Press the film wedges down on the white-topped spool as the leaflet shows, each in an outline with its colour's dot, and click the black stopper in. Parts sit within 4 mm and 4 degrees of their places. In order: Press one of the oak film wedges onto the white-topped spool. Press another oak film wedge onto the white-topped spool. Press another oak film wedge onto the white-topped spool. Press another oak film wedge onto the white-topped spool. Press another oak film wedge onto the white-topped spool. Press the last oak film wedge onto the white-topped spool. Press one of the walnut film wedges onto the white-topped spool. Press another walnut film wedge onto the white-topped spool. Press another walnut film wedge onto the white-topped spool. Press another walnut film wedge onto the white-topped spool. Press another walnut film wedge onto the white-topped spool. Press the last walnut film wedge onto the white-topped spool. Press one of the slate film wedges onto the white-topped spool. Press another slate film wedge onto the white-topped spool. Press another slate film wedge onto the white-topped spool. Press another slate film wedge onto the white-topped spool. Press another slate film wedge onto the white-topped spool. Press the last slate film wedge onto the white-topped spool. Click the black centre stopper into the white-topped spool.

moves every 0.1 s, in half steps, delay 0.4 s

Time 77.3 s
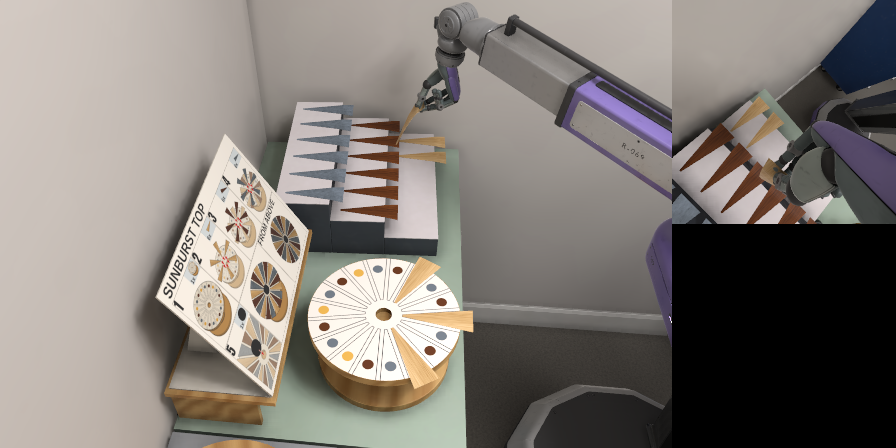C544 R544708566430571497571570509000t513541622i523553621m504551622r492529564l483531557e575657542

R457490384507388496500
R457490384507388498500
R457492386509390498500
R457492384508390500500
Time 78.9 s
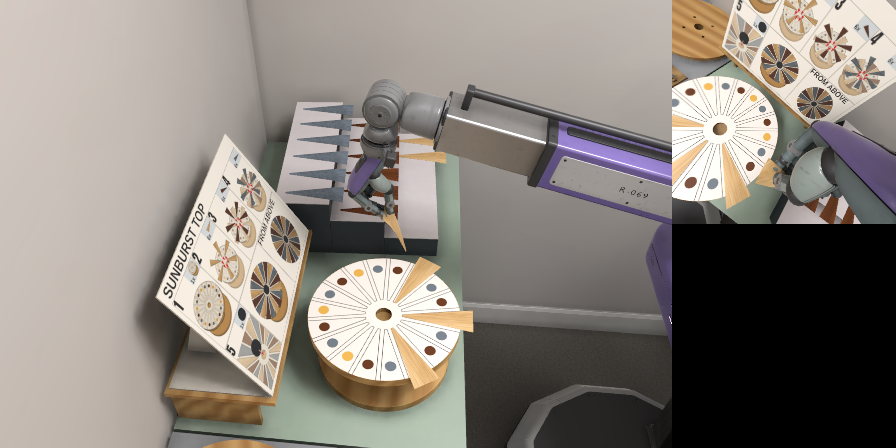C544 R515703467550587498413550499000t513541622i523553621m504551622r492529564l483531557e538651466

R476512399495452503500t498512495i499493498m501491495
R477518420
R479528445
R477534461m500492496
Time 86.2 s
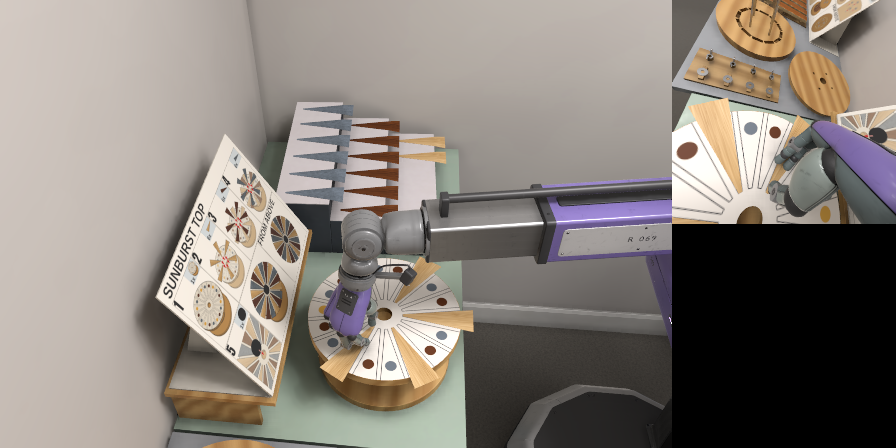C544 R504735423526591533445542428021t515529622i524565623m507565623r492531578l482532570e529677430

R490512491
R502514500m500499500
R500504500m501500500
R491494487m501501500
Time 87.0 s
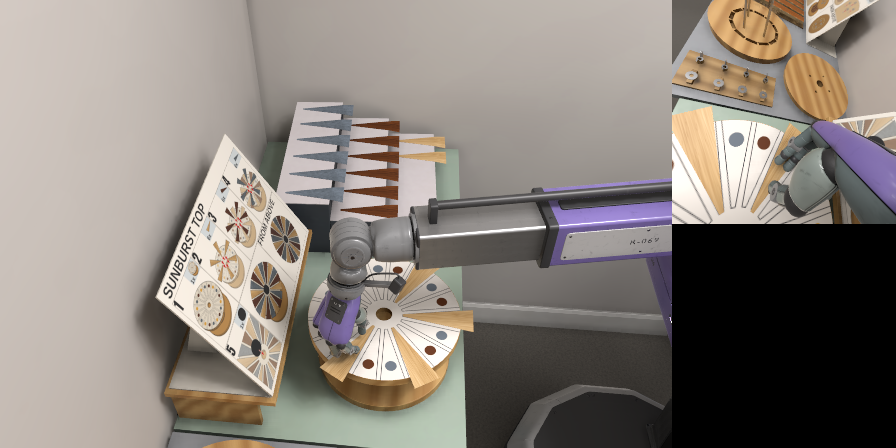C544 R499735419526591533445542428020t515529622i523564623m506564622r492531578l482532570e524678426

hold
hold
Rm500502501
R503504505i501503501
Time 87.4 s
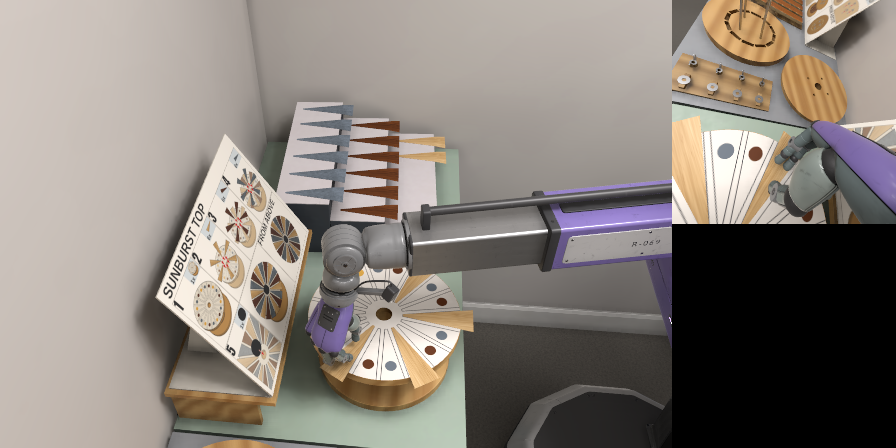C544 R497735415526591533445542428021t515529622i523565623m507565622r492531578l482532570e521677423

R505490512502502500500t500499500i501504501m500503501
R512464526502504500500i501505501
R524444553500520498500
R537444590501548496500i500500499
R547460615503572495500m500499500
R552476629504584493500i500499500
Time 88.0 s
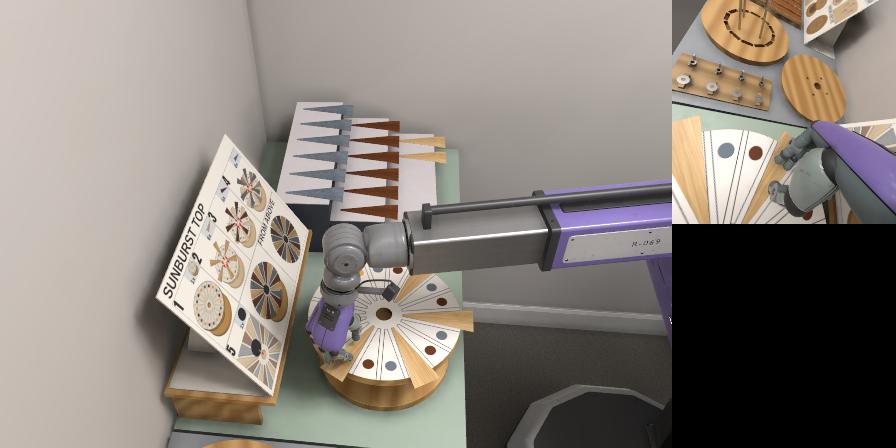C544 R497734416526591533444542429023t515529622i524567623m507567623r492531578l482532570e521677423

R553488631504590491500i500499500
R553496633502594490500
R555502632502598490500
R557506632501604490500
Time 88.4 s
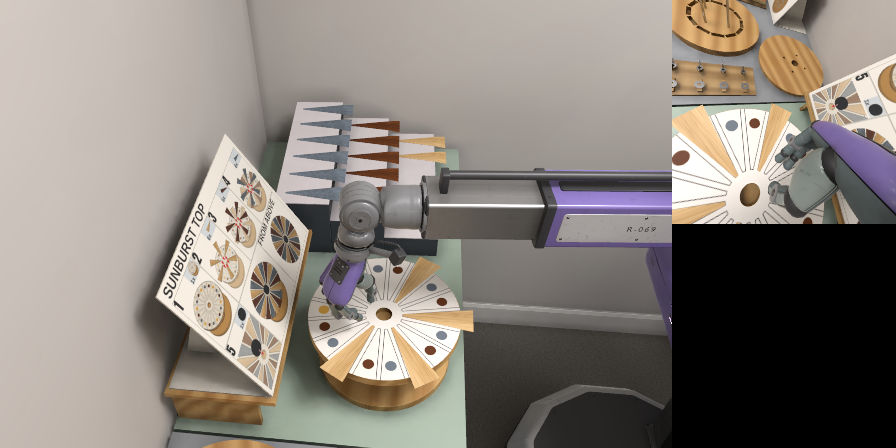C544 R504725434538590523424545453024t515528622i524567623m506567623r492531578l482532570e528669436

R558510630498604491500
R556514630498604491500
R559516626496604493500
R560516623496604493500
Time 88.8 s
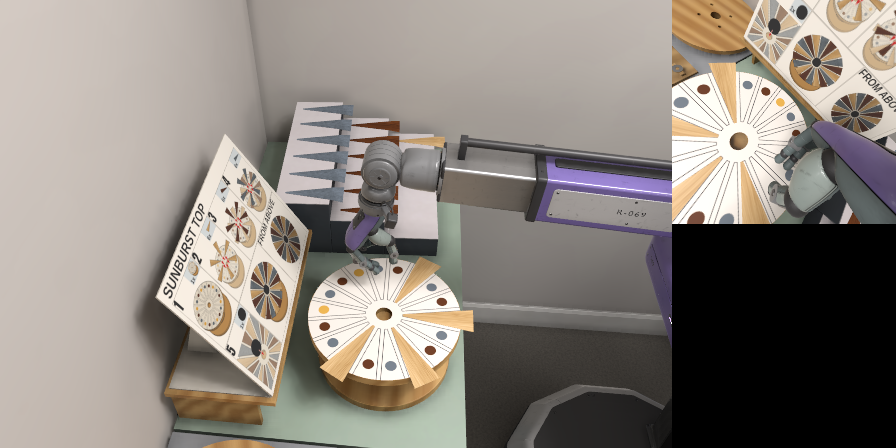C544 R515724459550586493414550509023t515528622i524566623m506567623r492531578l482532570e538668456

R560518621495606495500
R561520619493606496500
R563522617492606498500
R565522618492604500500
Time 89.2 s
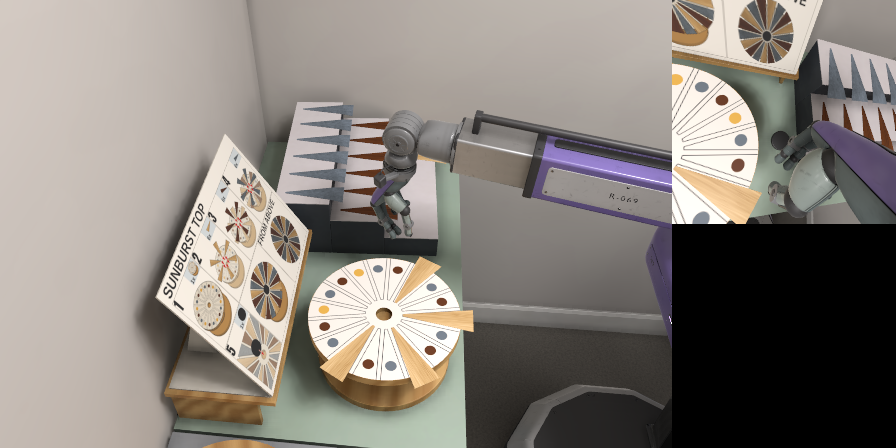C544 R526727483535583457444556561023t515528622i524566623m506567623r492531578l482532570e549671478

R565524616494604500500
R566526614493606502500
R564528613495604503500
R562530613497602505500
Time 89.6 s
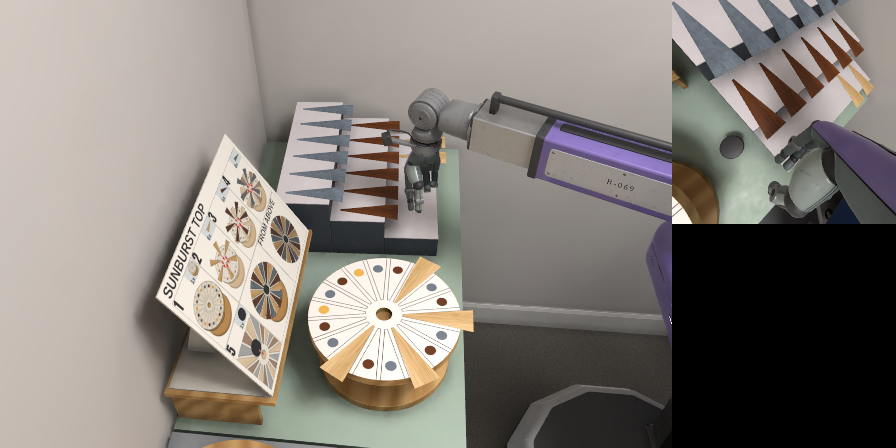C544 R537731506497579439500561579023t515528622i524566623m506567623r492531578l482532570e561674498

R562532613497600505500
R562534613499596506500
R559534610500590506500
R557536609500584506500
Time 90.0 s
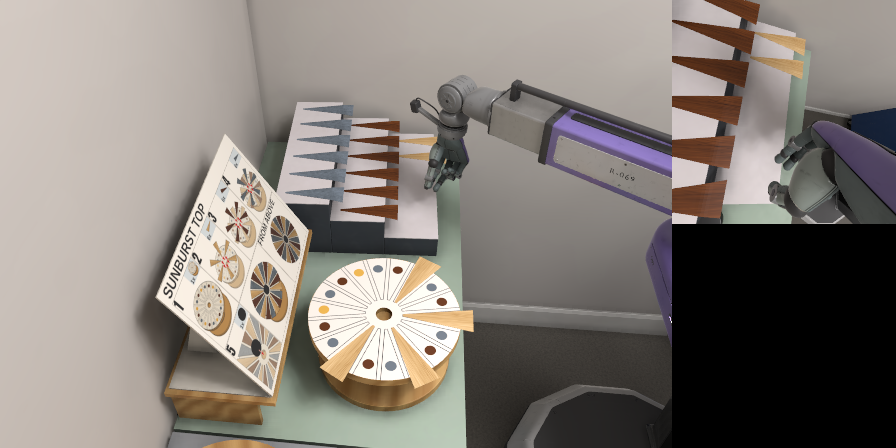C544 R548736530455576453550565557023t515528622i524566623m506567623r492531578l482532570e576679515

R551536608501564504500
R546536603501536502500
R537532588
R529528571
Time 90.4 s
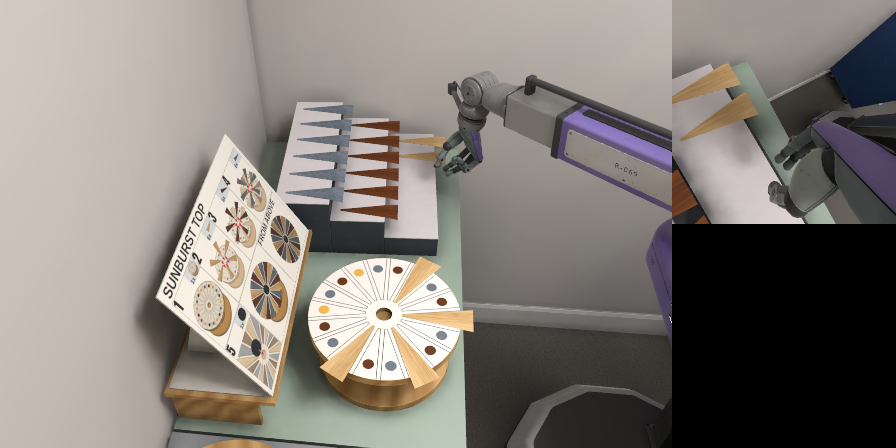C544 R559743553431572490571569515023t515528622i524566623m506567623r492531578l482532570e588685529

R519524548
R512518526
R504508509
R501502502
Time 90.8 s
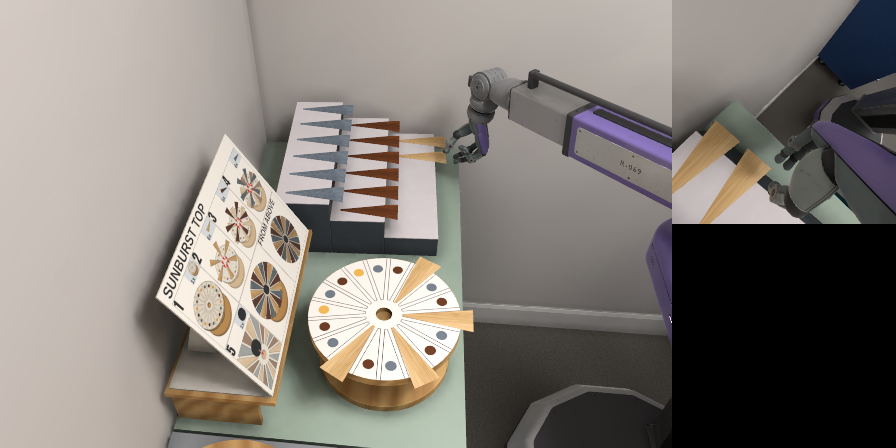C544 R568750574429571506571571499023t515528622i524566623m506567623r492531578l482532570e595691544

hold
hold
hold
hold
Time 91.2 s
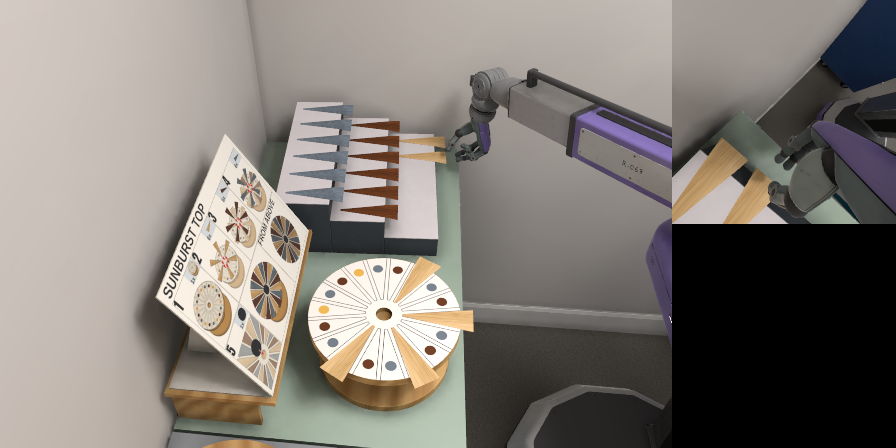C544 R570753579430571506571570499023t515528622i524566623m506567623r492531578l482532570e597695551

hold
R497500497
hold
hold
R500498498
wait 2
R489510501
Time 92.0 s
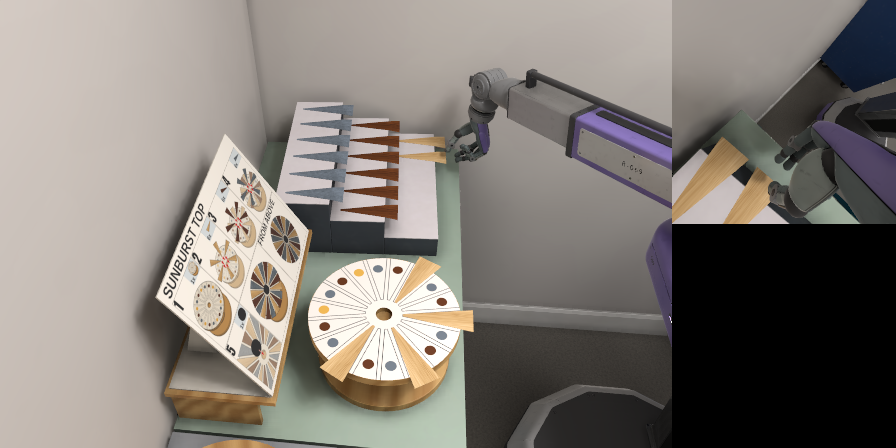C544 R569754579430571506571570499023t515528622i524566623m506567623r492531578l482532570e597695551

R479520503500502500500t500501500
R472518503
R473508501t500502500i500499500m500497500
R479498501t500502499m500498499
R485492500t501507498i499497499m500496498r500500498l501500499
R490488499t500503500i500498500m500497500r499500500l501500500
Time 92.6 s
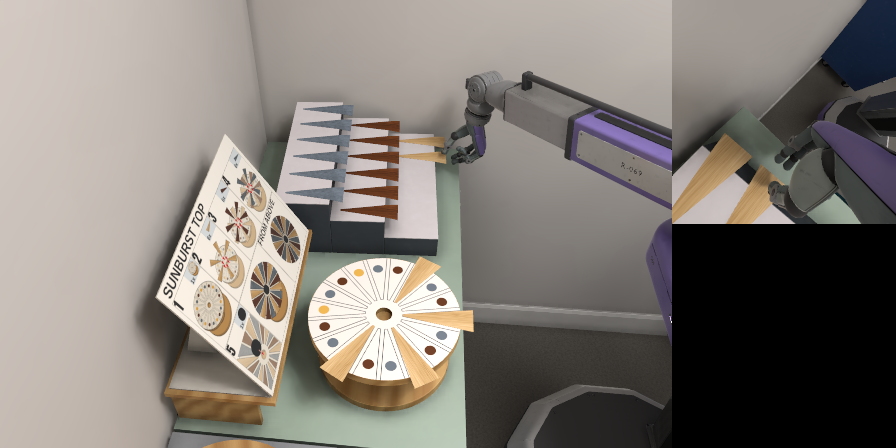C544 R566756579430571507571570499023t515529622i524566623m506567623r492531578l482532570e595697551

R494488499t500503501i500497500m500497501
R498490500m500498501
Rt500501500i499500500m500499500
Rt501507497i499497499m500496498r501500498l501500499
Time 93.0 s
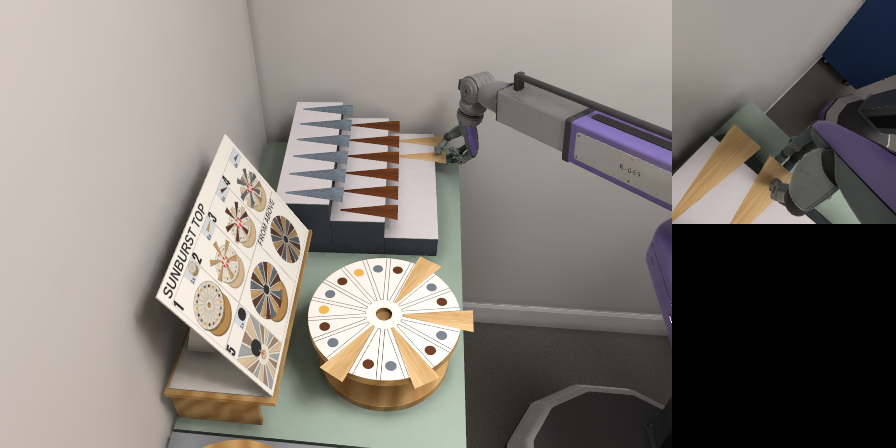C544 R562756580430571507571570498016t515533621i523564622m506563622r492531577l482532570e591697552

Rt500502500i500498500m500498500r501500500l500501501
Rt500503501i501498500m500496501
Rt499501501i501499500m500497501
Rt499503500i500497499m500495500
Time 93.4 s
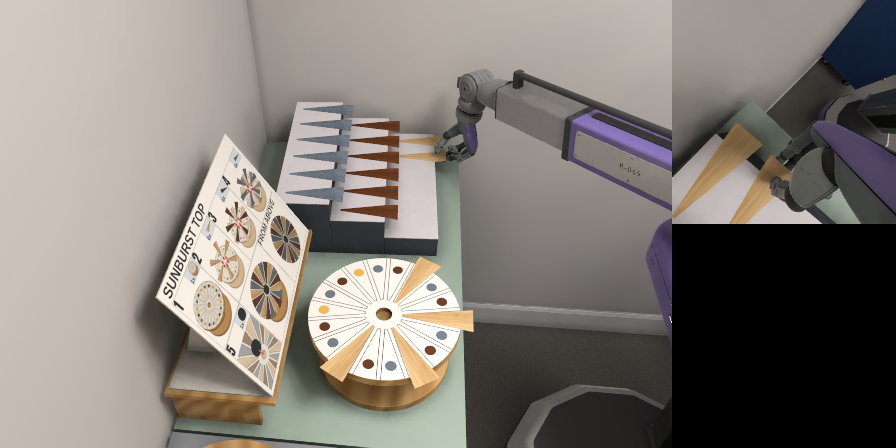C544 R562755580430571507571570498012t515535622i523562623m506561623r491531578l482532570e590696552

Rt500504500i500495499m500495500
Rt500504500i500498500m500496500
Rt500499500i500501501
Ri500499500
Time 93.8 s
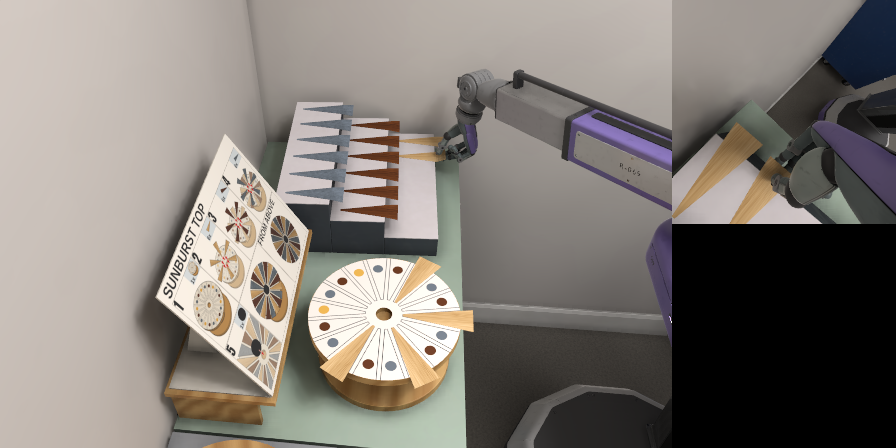C544 R562755580430571507571570498005t515539622i524560622m506556623r492531579l482533571e590696552

Ri500496499
Ri500495499
Rt500503499i500499500m500498499
Rt501509497i499499500m499495498r500499497l501499498
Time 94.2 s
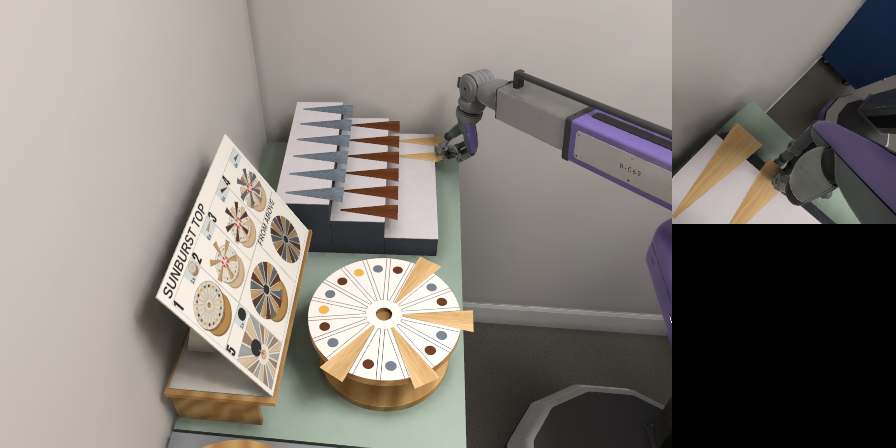C544 R562755580430571507571570498001t515539622i524557622m507553624r492531579l482533571e590696552

Rt502514494i499496498m499492496r500499496l501499496
Rt502515493i499495498m499491495r500499496l502499496
Rt502514494m499490495r500499496l502499496
Rr500499496l502500496
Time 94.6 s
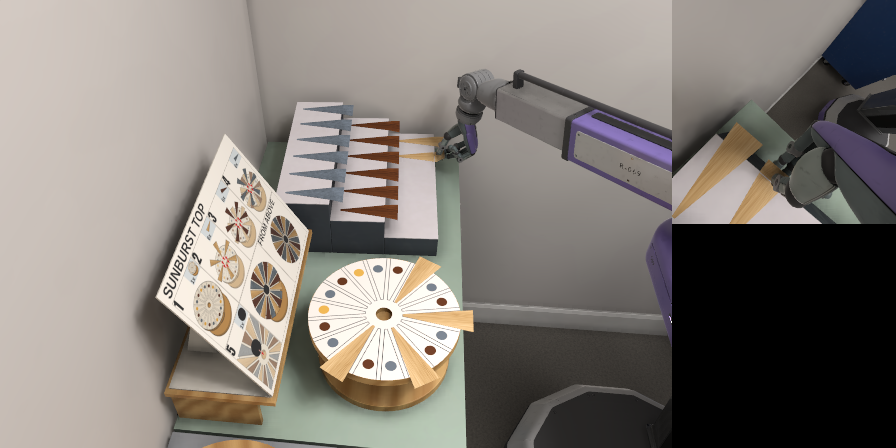C544 R562755580430571507571570498000t515539622i524554621m507552623r492531579l482533571e590696552

Rr500499496l501499496
Rr500499496l501499496
Rr500499496l500499496
Rr500499496
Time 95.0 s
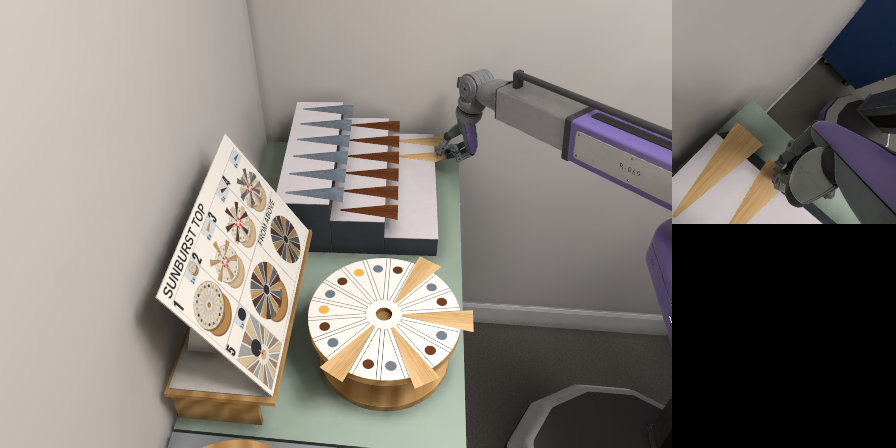C544 R562755580430571507571570499000t515541621i524553620m507551623r492530574l483531565e590696552

R499492498r500499496l500500498
R494482499500498502500t501513495r500500496l500501498
R488466499
R479452501
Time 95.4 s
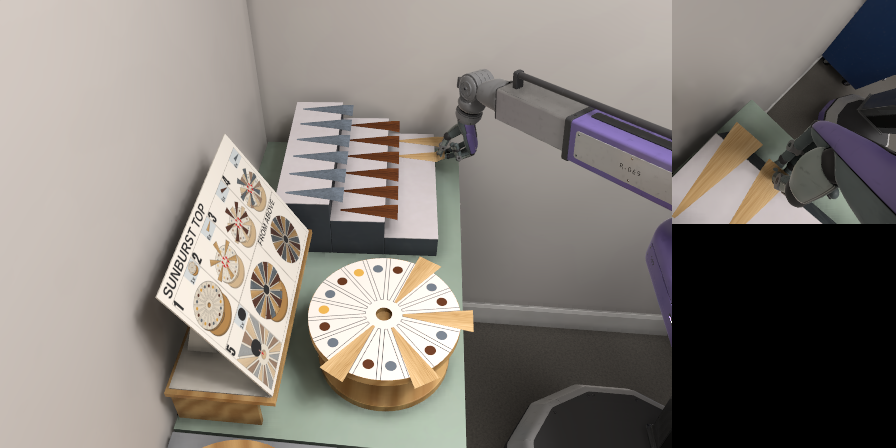C544 R562755580430571507571570499000t515541621i524553620m507551623r492529569l484530560e590696552

R475442502r500500497
R475436502
R479430501
R481430501
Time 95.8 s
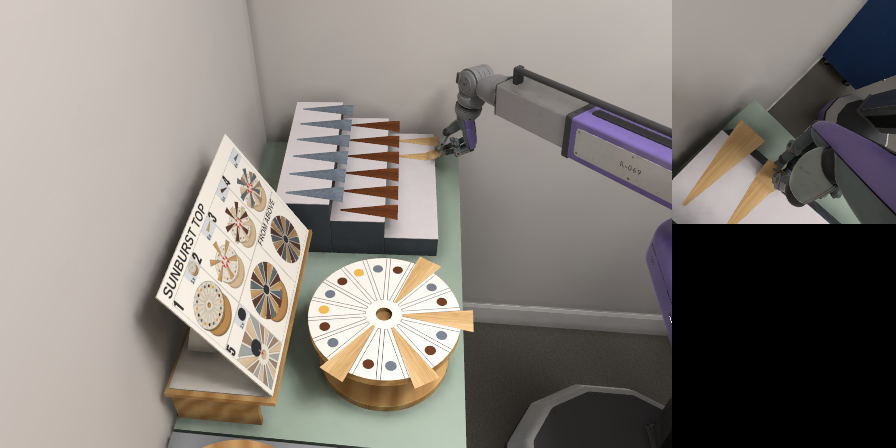C544 R560750580429570506570571499000t515541621i524553620m507551623r492528566l483531557e589693552

R490428499
R499424498
R502436499
R502466499
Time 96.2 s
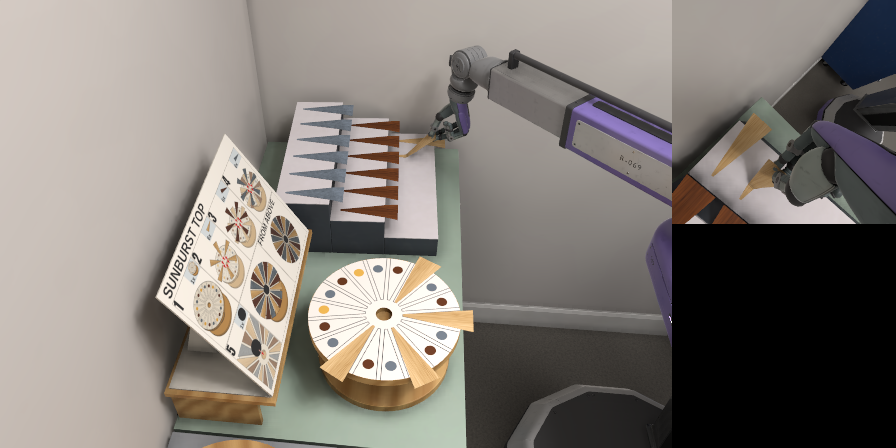C544 R555738580429571506571571499000t515541621i524553620m507551623r492528564l483531557e585683553

hold
hold
hold
hold
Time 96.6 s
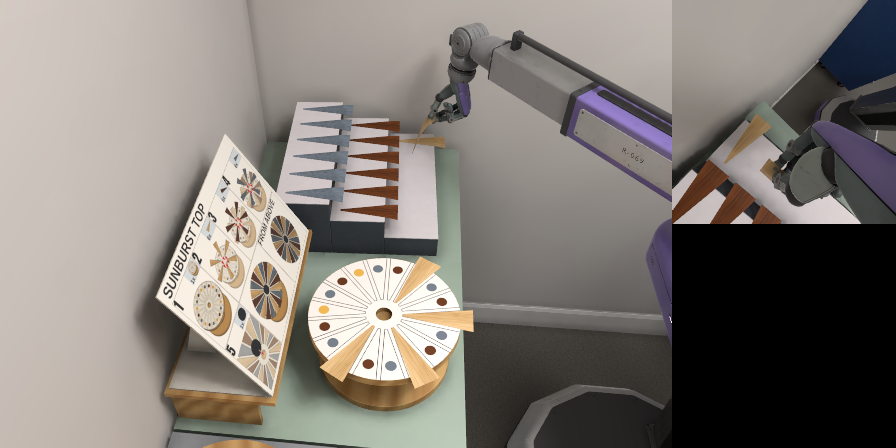C544 R554725580429571506571571499000t515541621i524553620m507551623r492528564l483531557e584671553

R495472480500496500500
R485448455500488498500
R470436422501464494500
R460440397502442490500
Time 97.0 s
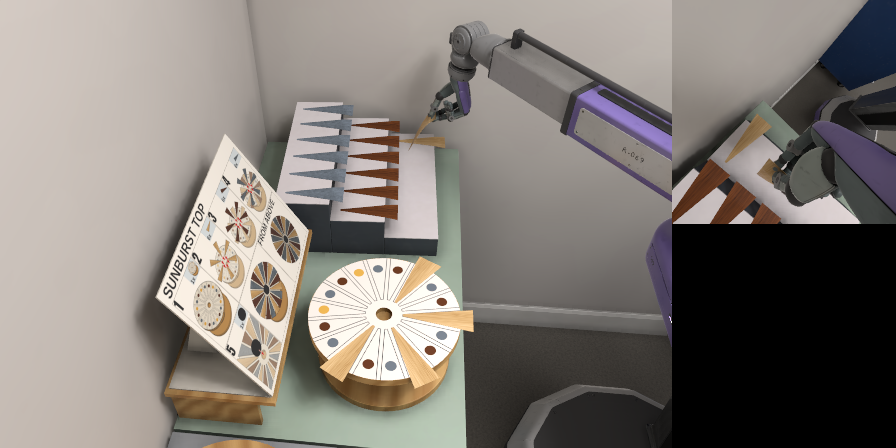C544 R554724580429570506570571499000t515541621i524553620m507551623r492528564l483531557e584670553

R452448382503424488500
R449458378505418487500
R445464375507412487500
R445468375509408488500
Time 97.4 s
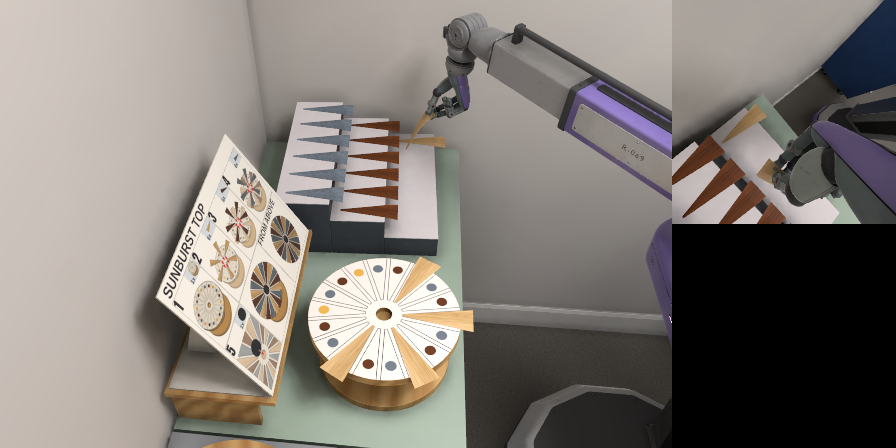C544 R550715569431572495572569511000t515541621i524553620m507551623r492528564l483531557e581664547

R442472372513404491500
R442476372514402493500
R442478370514400495500
R443480368515400498500
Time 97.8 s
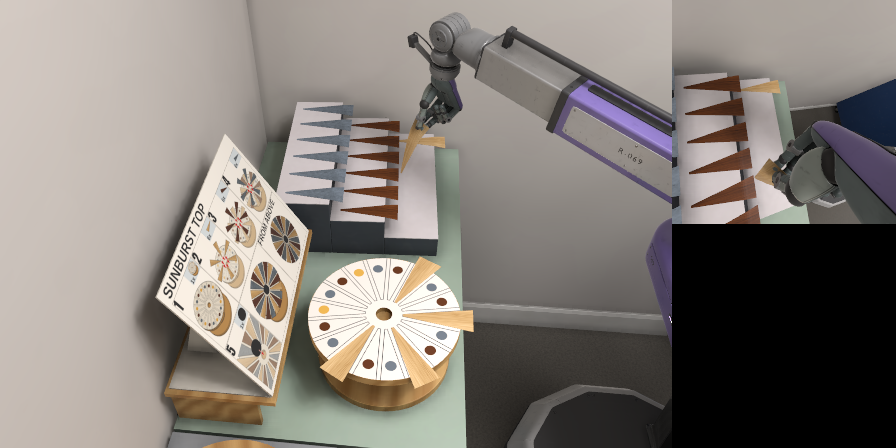C544 R541707543451579464559561553000t515541621i524553620m507551623r492528564l483531557e571655529

R443482366516400500500
R444484364516400504500
R444486364515400508500
R444488362512402509500
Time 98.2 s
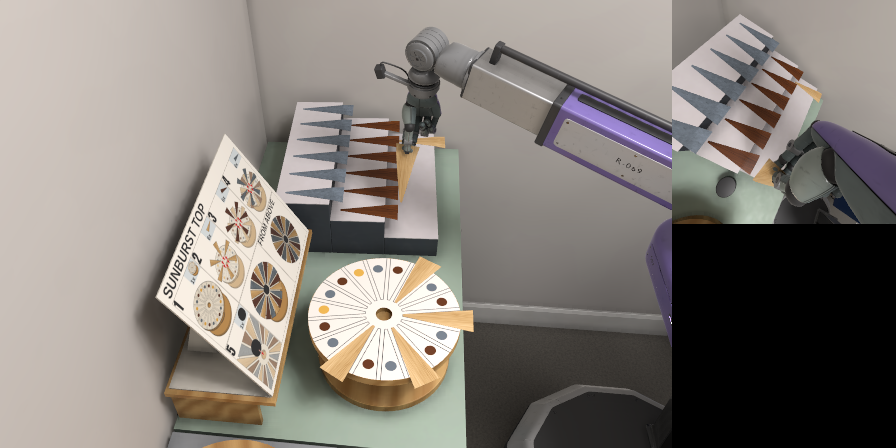C544 R530703517487586450513551585000t515541621i524553620m507551623r492528564l483531557e559651507

R446492362510406511500
R446494362509410513500
R448498365507414514500
R448502365502418515500
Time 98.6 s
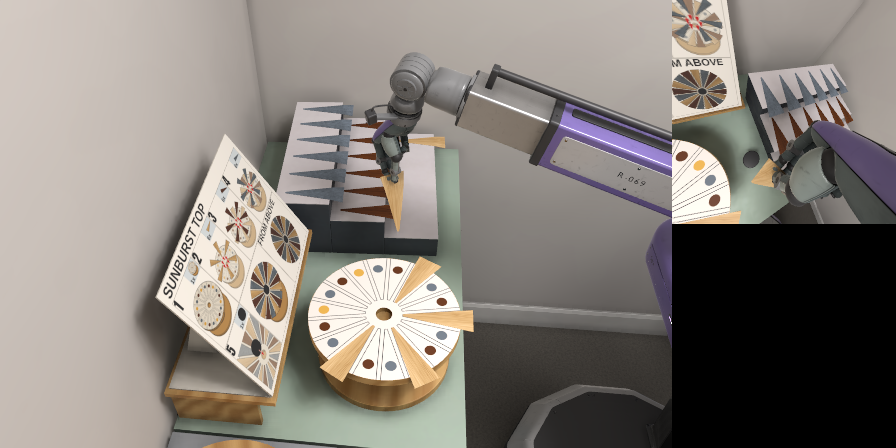C544 R520700490516591462452541578000t515541621i524553620m507551623r492528564l483531557e551649482

R448508371501428513500
R451516384499440512500
R457526409498464508500
R462534437497486503500
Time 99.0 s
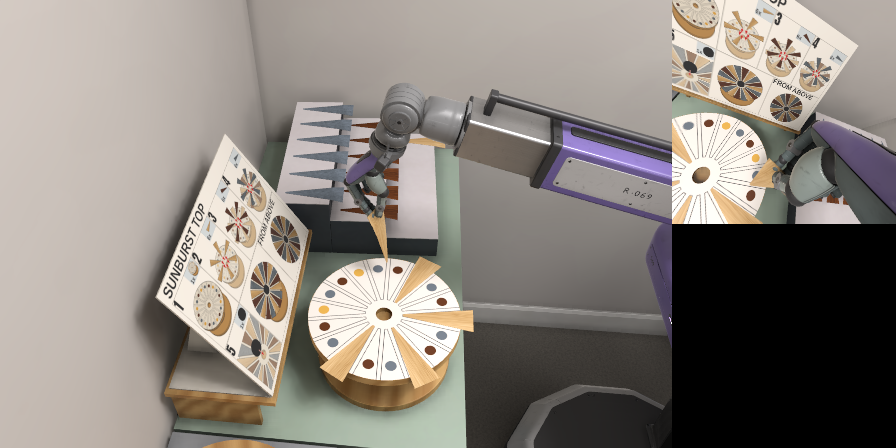C544 R509700463527595483413532537000t515541621i524553620m507551623r492528564l483531557e546648462

R465540468
R463542493
R459540506
R456534509
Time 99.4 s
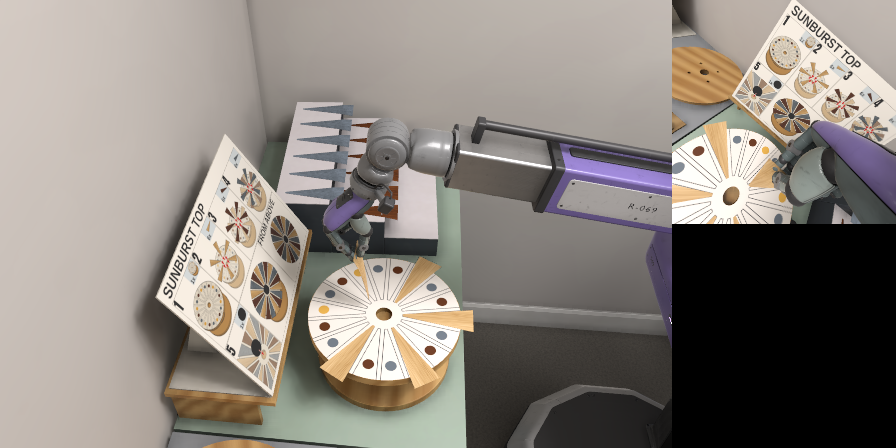C544 R500704442526596494404526504000t515541621i524553620m507551623r492528564l483531557e540652446

R456532509
R461530509500500502500
R472524505
R484516504
